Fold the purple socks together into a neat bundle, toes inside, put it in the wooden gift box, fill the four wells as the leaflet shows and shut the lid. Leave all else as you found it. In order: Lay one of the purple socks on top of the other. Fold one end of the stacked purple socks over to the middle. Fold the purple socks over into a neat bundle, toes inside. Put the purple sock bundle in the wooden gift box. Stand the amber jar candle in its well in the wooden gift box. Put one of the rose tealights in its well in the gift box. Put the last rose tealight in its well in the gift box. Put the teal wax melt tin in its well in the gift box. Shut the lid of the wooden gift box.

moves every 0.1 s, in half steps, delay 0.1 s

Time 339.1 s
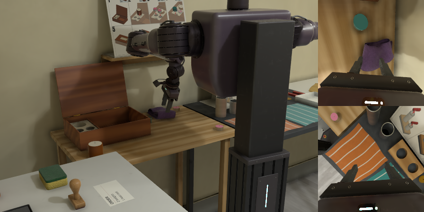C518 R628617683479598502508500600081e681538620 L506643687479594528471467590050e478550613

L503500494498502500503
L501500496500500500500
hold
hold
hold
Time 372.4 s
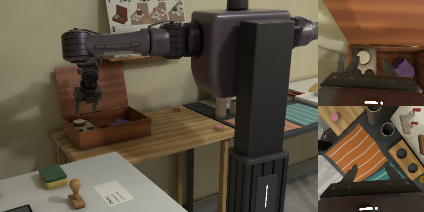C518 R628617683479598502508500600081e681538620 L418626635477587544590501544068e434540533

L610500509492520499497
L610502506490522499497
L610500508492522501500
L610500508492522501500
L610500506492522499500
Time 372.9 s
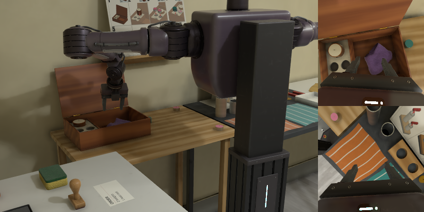C518 R628617683479598502508500600081e681538620 L448626638485590541597505525065e434539542

L610500506492522499500
L608500505492520499500e507488580
L608498507492520501500e516490587
L608500507492522501500e522496590
L608500505492522499500e526498590
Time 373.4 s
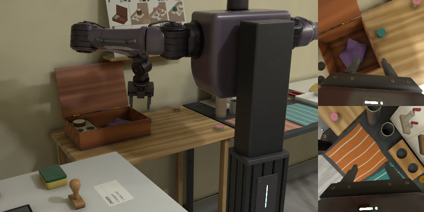C518 R628617683479598502508500600081e681538620 L479626640493593536600506505065e435537561

L608500505492522499497e535494596
L608500505492522499500
L606500505492520501500
L606500505492520499500
L608502505492522499500
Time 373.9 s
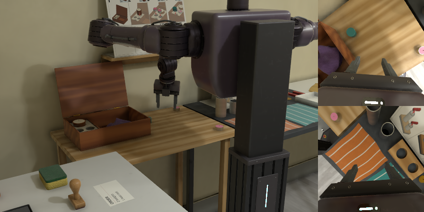C518 R628617683479598502508500600081e681538620 L509626642499596529599506484062e446537587

L606508505492520499500
L604514505494518499500
L604522505496518499500
L602528506496518497500e581516556
L600534504496518497500e582520548
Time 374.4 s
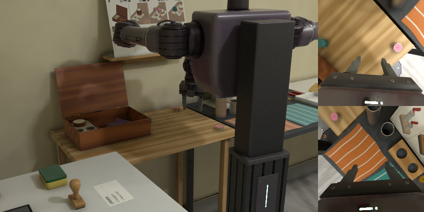C518 R628617683479598502508500600081e681538620 L538631645504597522594504466062e466540607

L596538506496516497500
L594540505498514498500
L584538504498512498500
L564528501498510498500
L540518500500508498500
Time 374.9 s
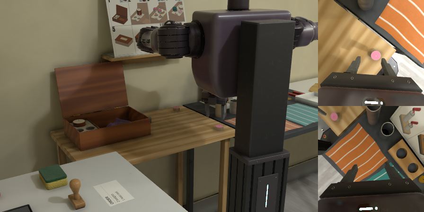C518 R628617683479598502508500600081e681538620 L564641646509598518588501453062e488547617

L518508499
L504500499500500498500
L498498498
hold
hold
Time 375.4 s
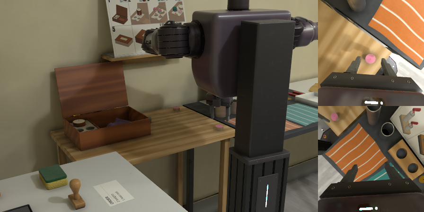C518 R628617683479598502508500600081e681538620 L567643647510598518587500451062e493549618

hold
L498508498500500500497
L498520498500500500495
L498530498
L498532500502500500500
L498528500
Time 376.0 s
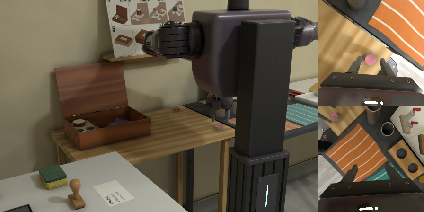C518 R628617683479598502508500600081e681538620 L567647647510598518587500451057e494552618

L498522498
hold
L498502498
L498498498500500500497
hold
L498498498
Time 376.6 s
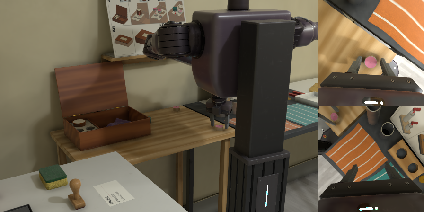C518 R628617683479598502508500600081e681538620 L567652647510598518587500451057e494554618

hold
hold
L498498498500500500481
hold
hold
